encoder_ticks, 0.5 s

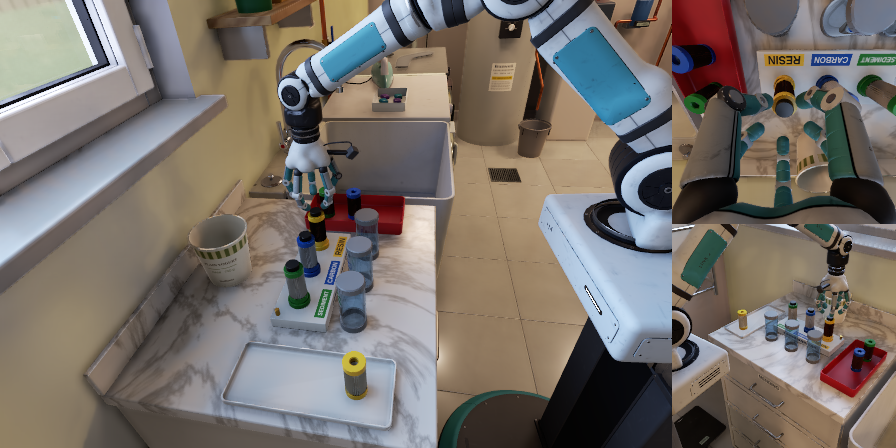R joints 19 36 84 0 59 -48, 639 -196 175, 0 0 -100, 87 49 0, 53, tips 0 -34 147, 34 -10 147, 21 27 147, -22 27 147, -33 -10 147. Torso joints 846. Base. Camera 479 557 650, 12 -80 -59, -99 -9 -8
2261,2463,3004,2048,2725,1499,53,0,-34,147,34,-10,147,21,27,147,-22,27,147,-33,-10,147,846,0,0,2048

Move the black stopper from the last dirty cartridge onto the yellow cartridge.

2261,2467,3005,2046,2718,1499,44,0,-29,147,28,-9,147,17,23,147,-17,23,147,-28,-9,147,846,0,0,2048
